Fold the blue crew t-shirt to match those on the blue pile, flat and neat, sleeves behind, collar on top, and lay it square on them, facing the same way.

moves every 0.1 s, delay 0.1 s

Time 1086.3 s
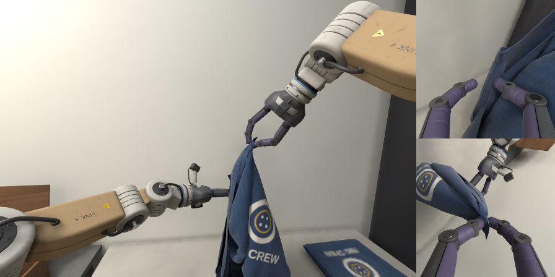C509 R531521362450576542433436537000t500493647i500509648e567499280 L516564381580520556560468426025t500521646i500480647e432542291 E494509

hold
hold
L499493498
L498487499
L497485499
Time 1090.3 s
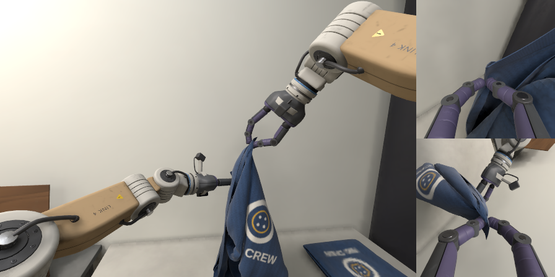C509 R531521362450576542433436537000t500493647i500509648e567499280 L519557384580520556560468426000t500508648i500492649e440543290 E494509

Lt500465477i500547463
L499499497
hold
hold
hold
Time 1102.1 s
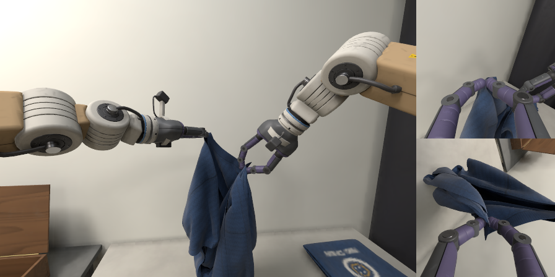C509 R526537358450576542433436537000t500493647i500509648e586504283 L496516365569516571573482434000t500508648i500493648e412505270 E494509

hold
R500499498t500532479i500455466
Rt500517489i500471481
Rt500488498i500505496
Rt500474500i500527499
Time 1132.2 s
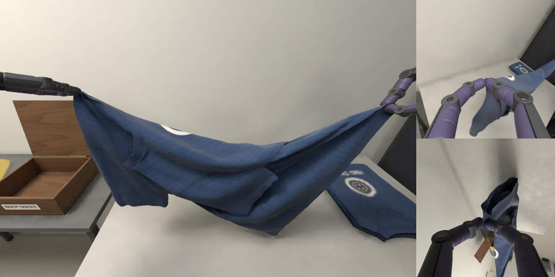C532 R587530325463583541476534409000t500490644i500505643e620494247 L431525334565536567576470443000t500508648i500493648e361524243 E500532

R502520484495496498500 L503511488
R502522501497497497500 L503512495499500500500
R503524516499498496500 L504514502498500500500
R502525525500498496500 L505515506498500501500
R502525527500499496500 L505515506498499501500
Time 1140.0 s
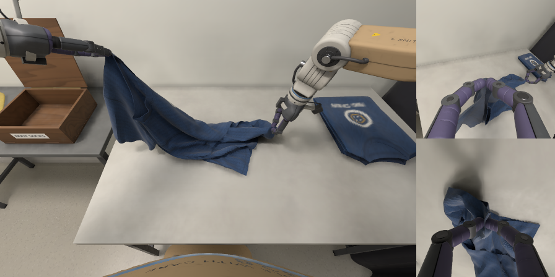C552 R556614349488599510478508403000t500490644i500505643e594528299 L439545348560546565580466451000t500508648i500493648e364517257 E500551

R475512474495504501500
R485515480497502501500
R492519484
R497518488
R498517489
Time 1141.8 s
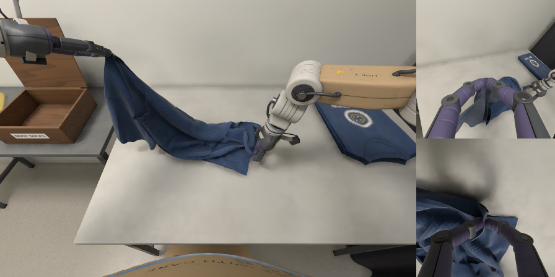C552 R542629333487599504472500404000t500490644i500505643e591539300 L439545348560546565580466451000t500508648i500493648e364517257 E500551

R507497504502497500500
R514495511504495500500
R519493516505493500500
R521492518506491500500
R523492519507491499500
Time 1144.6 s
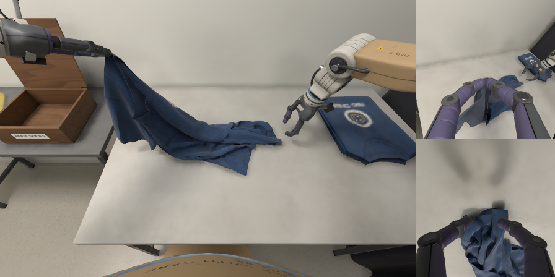C552 R575622360486598514491513401043t500469646i500528646e596534299 L439545348560546565580466451000t500508648i500493648e364517257 E500551

Rt500501500
hold
R500499498
hold
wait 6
R495493493
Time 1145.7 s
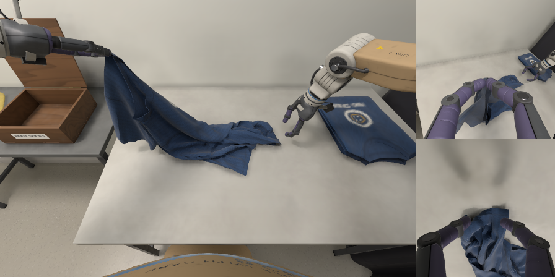C552 R575622360486598514491513401045t500469646i500531647e595534299 L439545348560546565580466451000t500508648i500493648e364517257 E500551

R490487487
R487482483
R484482483
R479486481498501500500
R475492479497503500500
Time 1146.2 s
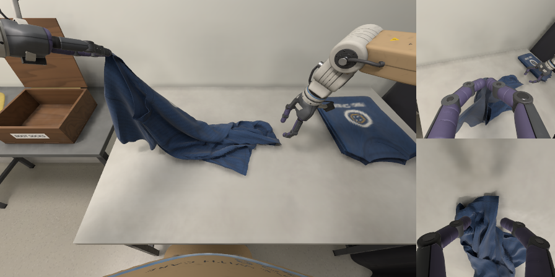C552 R568615353487598514490513401045t500469646i500531647e600530296 L439545348560546565580466451000t500508648i500493648e364517257 E500551

R470498478497504501500
R466502477496505501500e488501506
R465504477495506501500e481502507
R463505476495506501500e481504508
R465505476496506501500
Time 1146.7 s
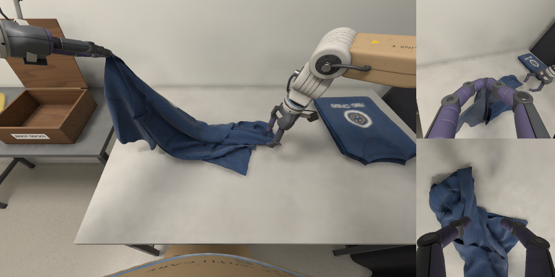C552 R551615342487599509481506402045t500469646i500531647e596529298 L439546348560546565580466451000t500508648i500493648e364517257 E500551

R466504478496506501500
R470507480496505501500
R476509483497503500500
R483513487
R490516492
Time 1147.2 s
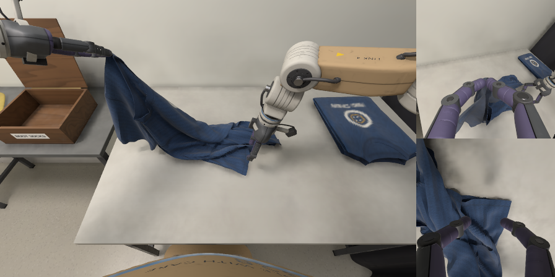C552 R535620332488599504473500404045t500469646i500531647e587533301 L439546348560546565580466451000t500508648i500493648e364517257 E500551

R494516494500500501500
R496513495
R498507497
hold
hold
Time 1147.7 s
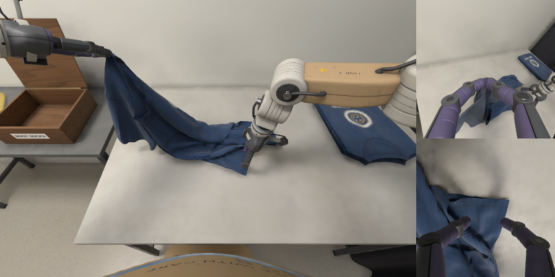C552 R532627330487599504473500404045t500469646i500531647e584538302 L440546348560546565580466451000t500508648i500493648e364517257 E500551

hold
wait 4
R500505499
R499512499
R498516499
R498515499
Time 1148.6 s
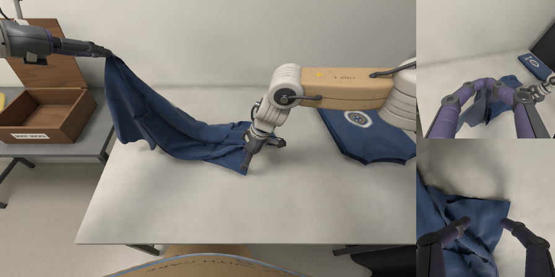C552 R532630330487599504473500404045t500469646i500531647e583540302 L440546348560546565580466451000t500508648i500493648e364517257 E500551

R499511499
R500508499
R501507499
R501507498
R501504498
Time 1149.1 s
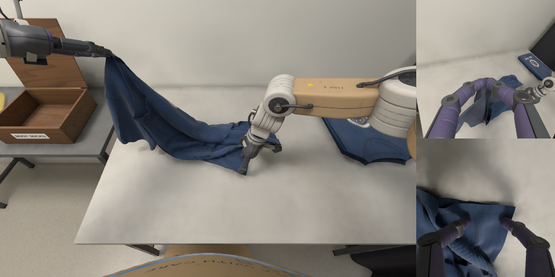C552 R531636330487599504473500404045t500469646i500531647e582544302 L440546348560546565580466451000t500508648i500493648e364517257 E500551

hold
hold
Rt500505500i500496500
hold
Rt500505500
Rt500505500i500496501
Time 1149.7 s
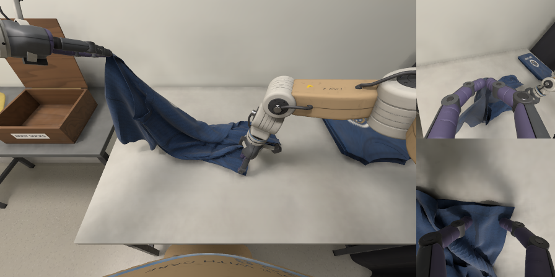C552 R531637330487599504473500404040t500472646i500528646e582545302 L440546348560546565580466451000t500508648i500493648e364517257 E500551

Rt500505500i500496501
Ri500496500
Ri500495500
Rt500511496i500484495
Rt500521491i500470487
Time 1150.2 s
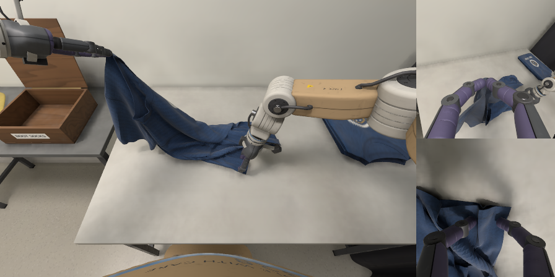C552 R531637330487599504473500404030t500478646i500524646e582545302 L440546348560546565580466451000t500508648i500493648e364517257 E500551

Rt500529486i500461478
Rt500523489i500470482
Rt500522489i500472483
Ri500471482
Rt500522487i500469481
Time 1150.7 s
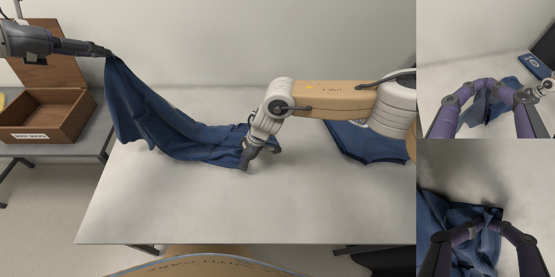C552 R531637330487599504473500404000t500491642i500508641e582545302 L440546348560546565580466451000t500508648i500493648e364517257 E500551

Rt500523487
hold
Ri500469480
R501499499t500524486i500468479
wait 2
R503493499 L501497498
R505487499500499501500 L500496498
R507483499 L500496497
R507482498500498501500 L500496497
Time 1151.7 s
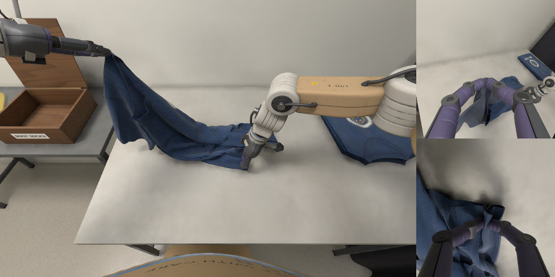C552 R532635330486599504473500404000t500491643i500508642e583543302 L439545348560546565580466451000t500508648i500493648e364517257 E500551

R507480498500498501500 L500496497
R508480499500498501500 L500496498
R508479499500498501500 L500496497
R508478499500498501500 L499496497
R509475499500498502500e511484498 L499495497
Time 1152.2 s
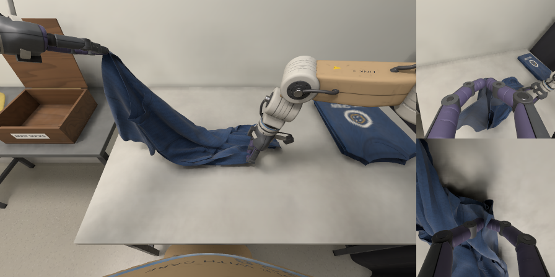C552 R535624330484599504477500403000t500491643i500508642e589537301 L439544347560546565580466451000t500508648i500493648e364517256 E500551

R512472499501498502500e514481495 L499493497e501497499
R515466499502498502500 L498491496501500500500e501495497
R518460499504499503500 L498488496e500497498
R520456500504499504500 L497487496501500500500e499499498
R521455500504499504500e525475483 L496487496501501500500
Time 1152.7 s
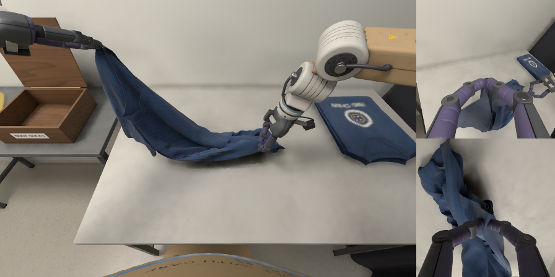C552 R541608330481598507479503402000t500491643i500508642e599527297 L437540346560545566580466450000t500508648i500493648e364516254 E500551

R520455500504498504500e522472481 L496487496501501500500
R521453500505498504500e522474479 L496487496501501500500
R521453500505499504500e520479479 L495486496502500499500
R522453501505499504500e517476477 L495486495
R521453501504498503500e514478478 L496486495501501500500
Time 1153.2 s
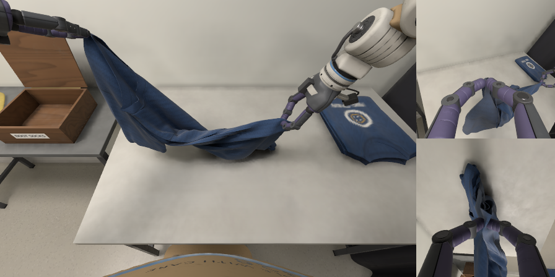C552 R553582331472595517481512402000t500491643i500508642e612514286 L434534345561543566579466449000t500508648i500493648e362516252 E500551

R521452500504498503500e512478477 L496486496501501500500
R521452500505499504500e511479476 L496486496501501500500
R521454501505500503500e508479476 L496485495501501499500
R520458501505501502500e505481479 L496483495
R518462501505502502500e503483481 L496484496
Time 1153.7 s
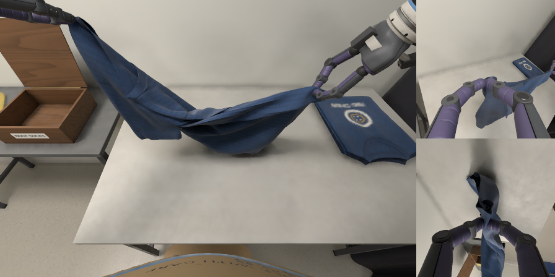C552 R563558333466591525482519404000t500491643i500508642e619502272 L432526343563542566578467447000t500508648i500493648e362515250 E500551

R518463502506502502500e501483481 L497483496501501500500
R518464502506502501500 L498484496500502499500
R517464501505502501500 L497484496
R516465501505502501500 L497483496500501499500
R515467501505502501500 L497484495
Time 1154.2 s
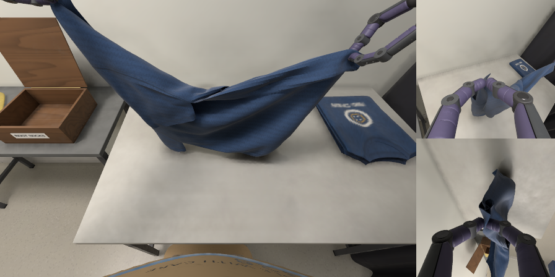C552 R572540334464587534478528406000t500491643i500507642e620494263 L430519342564541565577466445000t500508648i500493648e363513249 E500551

R516467501505502501500e495485488 L497485495500501500500
R515469501505502501500e494485488 L498485496
R514470501505502501500e493488492 L498486496500501499500
R514472501504502501500e492490495 L498487496
R513472501504502501500e492490496 L498487496500501499500
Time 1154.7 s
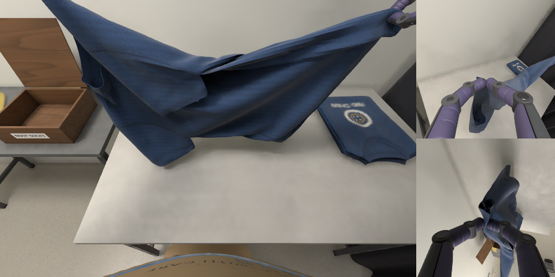C552 R580524336463583543474535410000t500491643i500507642e618488257 L428512340566540564575465444000t500508648i500493648e363511249 E500551

R512474501504502501500e492490496 L498488496
R511475501504501501500e490490497 L498489496501501500500
R511478500504501500500 L498489497
R510479500504501500500 L498490497500501500500
R506487499 L499493497
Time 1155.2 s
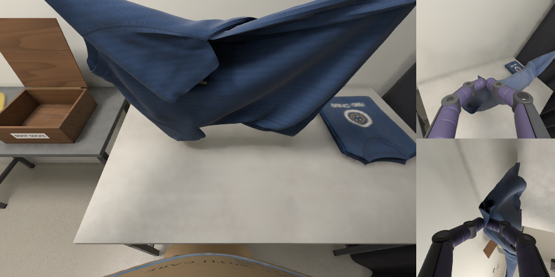C552 R587510337463579550472541414000t500491643i500507642e614483254 L427506339567539563574465443000t500508648i500493648e364509249 E500551

R502495499501501500500
hold
hold
hold
hold
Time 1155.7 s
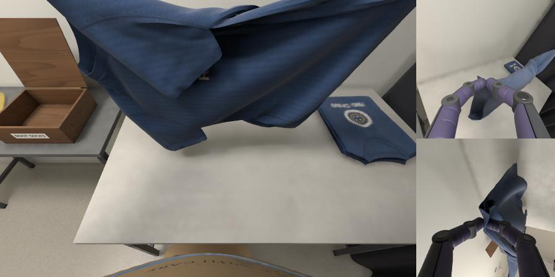C552 R587508337464578551471542414000t500491643i500507642e613482254 L427505339567540562574465443000t500508648i500493648e364508249 E500551

R500499498
L500499499
R500499498
hold
hold
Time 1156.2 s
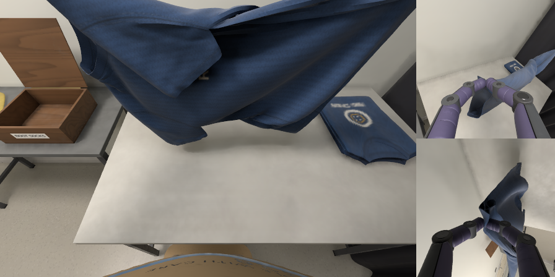C552 R587508337464578551471543414000t500491643i500507642e613482254 L427505339567540562574465443000t500508648i500493648e364508249 E500551

hold
hold
hold
hold
hold
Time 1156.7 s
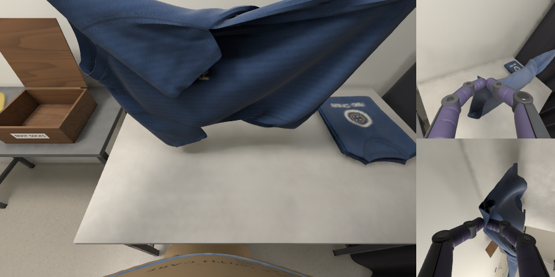C552 R587508337464578551471542414000t500491643i500507642e613482254 L427505339567540562574465443000t500508648i500493648e364508249 E500551

E500493
E500472
E500448
E500435
E500446
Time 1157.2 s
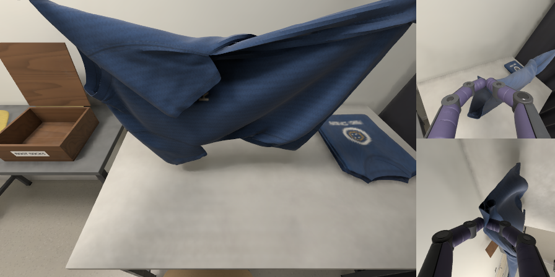C544 R587511335464578551470542414000t500491643i500507642e613485252 L427508337567540562574465442000t500508648i500493648e364511247 E500544

hold
hold
hold
hold
hold
hold
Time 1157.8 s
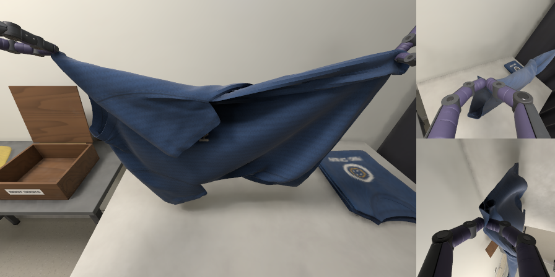C536 R587514334464578551470542414000t500491643i500507642e613488250 L427512335568540562574465442000t500508648i500493648e364514246 E500536

hold
hold
hold
R501500495499499501500 L500500495499500499500
R503502492 L499502492
R504503490499499501500 L498503490498501500500
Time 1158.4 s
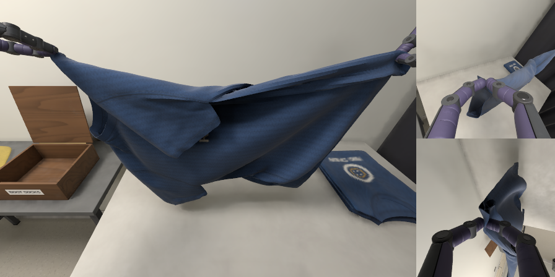C536 R587514333463578550471542414000t500491643i500507642e613488250 L427512335568540562574464443000t500508648i500493648e364515245 E500535

R505504489498498501500i500468479 L498504489498501500500
R505504488498498501500 L498505488498501500500
R505504487498498501500 L498505488497501499500
R505504487498498501500 L498505487497501499500
R505505487498499502500 L498505487497501500500e497508499
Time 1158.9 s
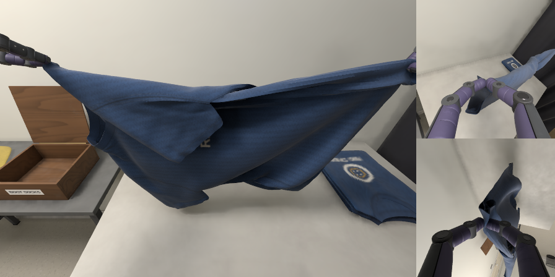C536 R590517327460579547473538412000t500491643i500507642e617490248 L426515329569542559572461443000t500508648i500493648e362518243 E500535

R505505488498499501500e505502493 L498505488497501500500e498508500
R505504489498498501500e503500492 L498505489497501500500e498506499
R504503490 L498504490498500500500
R504503491499499501500 L498503491498500500500
R502501494
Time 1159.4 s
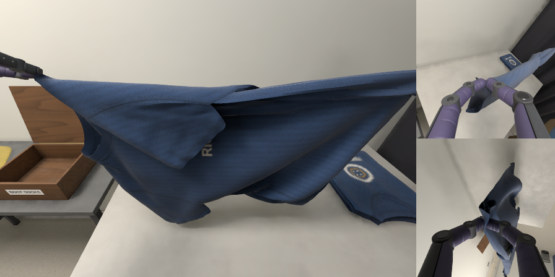C536 R592520322457579544474536410000t500491643i500507642e620492244 L424518324570544557572458444000t500508648i500493648e361522242 E500535

L500499497
hold
hold
hold
hold
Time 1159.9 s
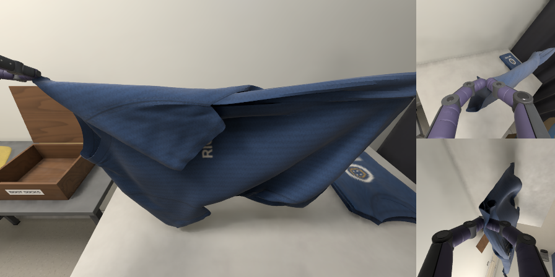C536 R592520321457579543474535410000t500491643i500507642e620492243 L424519323570544556572457445000t500508648i500493648e360522241 E500535

hold
hold
hold
hold
hold
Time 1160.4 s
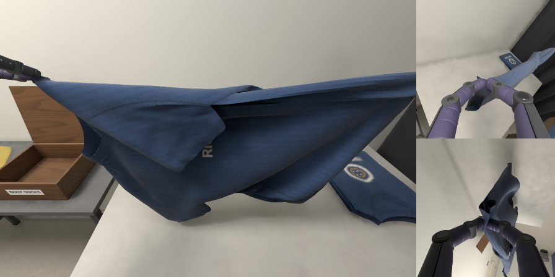C536 R592520321457579543474535410000t500491643i500507642e620492243 L424519323570544556572457445000t500508648i500493648e360522241 E500535

hold
Lt500465476
hold
hold
hold
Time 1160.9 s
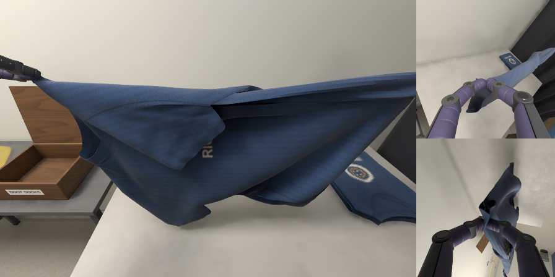C536 R592520321457579543474535410000t500491643i500507642e620492243 L424519323570544556572457445000t500508648i500493648e360522241 E500535

hold
hold
Li500545464
hold
hold
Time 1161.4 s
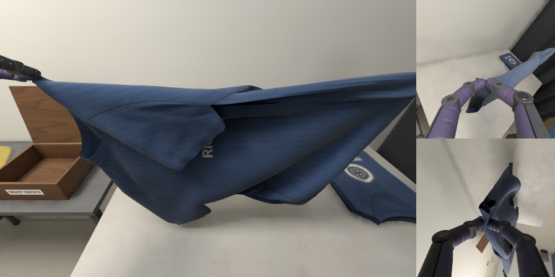C536 R592520321457579543474535410000t500491643i500507642e620492243 L424519323570544556572457445000t500508648i500493648e360522241 E500535

hold
hold
hold
hold
hold
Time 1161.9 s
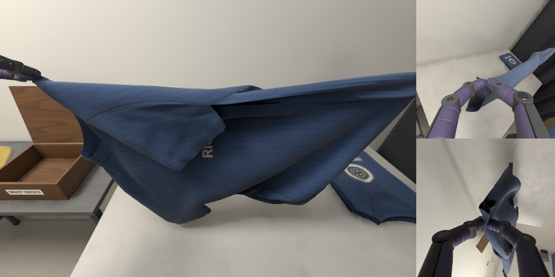C536 R592520321457579543474535410000t500491643i500507642e620492243 L424519323570544556572457445000t500508648i500493648e360522241 E500535

hold
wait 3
R500493499502500500500 L500501499
R498487500505500500500 L501504500
R497482501507500499500 L501506501
R497481502507501499500t500525485 L500507501
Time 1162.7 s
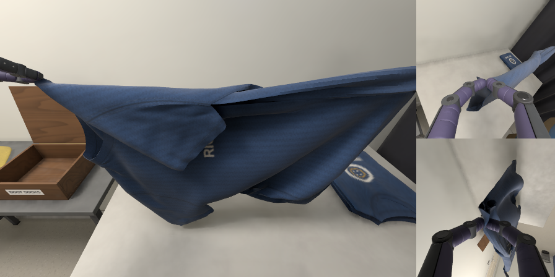C536 R591517322457577546474539411000t500491643i500507642e620492242 L425520323570544556572457445000t500508648i500493648e360523241 E500535

R497479503508501500500 L500508502
R496477503509500500500 L501508502
R497477503510500499500 L501508502
R497476503510501499500 L501509502
R497475503510501500500 L501510502
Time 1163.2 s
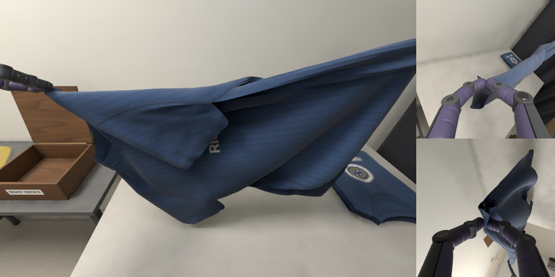C536 R590507324458571557475551418000t500491643i500507642e620491240 L425525325570544556572457445000t500508648i500493648e360525241 E500535

R496475503510500500500 L501509502
R496476503510500500500 L501509502
R496477503510501500500 L501508502
R497479502509501500500 L501507501
R497480502508500500500 L501507501
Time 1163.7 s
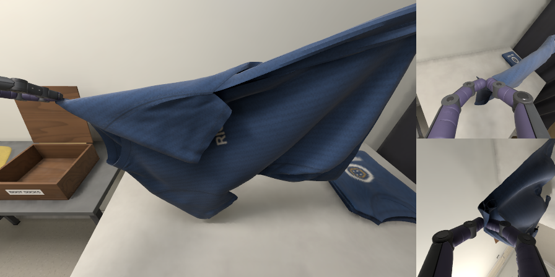C536 R587494327460559570474566429000t500491644i500507642e620491240 L425531327570544556572457445000t500508648i500493648e359527241 E500535

R497482502507500500500 L500506501
R498485501506501499500 L500505501
R499490500
R501495499502500500500
hold
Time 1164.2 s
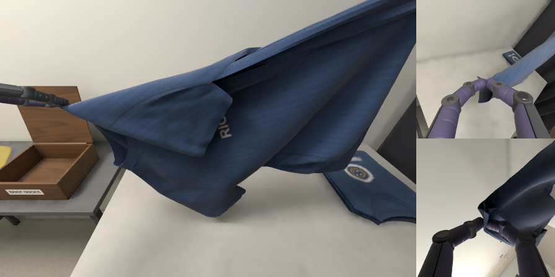C536 R586487329461553575474572436000t500491644i500507642e619490239 L426534328570544556572457445000t500508648i500493648e359529241 E500535

hold
hold
hold
hold
hold
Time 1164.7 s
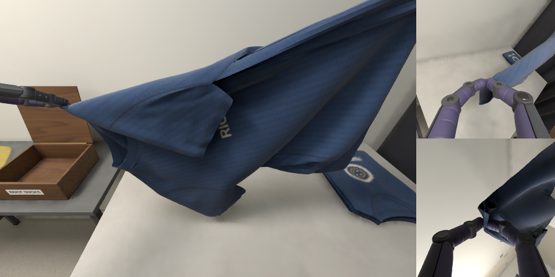C536 R586487329460552575474573436000t500491644i500507642e620490239 L426534328570544556572457445000t500508648i500493648e359529241 E500535

hold
hold
hold
hold
hold
hold
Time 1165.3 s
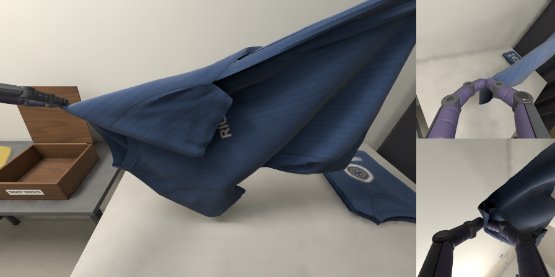C536 R586487329460552575474573436000t500491644i500507642e620490239 L426534328570544556572457445000t500508648i500493648e359529241 E500535

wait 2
R500506500497500500500 L500502500
R501514501495500500500 L501504502
R501519502494500499500 L501505503
R502520502493500499500 L501505503
R501521501492500499500 L501506503
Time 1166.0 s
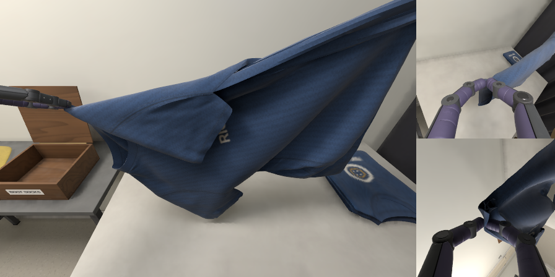C536 R586492330461557572475569432000t500491644i500507642e620491241 L426536329570544556572457445000t500508648i500493648e359529242 E500535

R501522501492500499500 L501507503
R501524502492500499500 L501507503
R501525503492500500500 L501508503
R501525503491500500500 L501508504
R502526503491500499500 L501508504
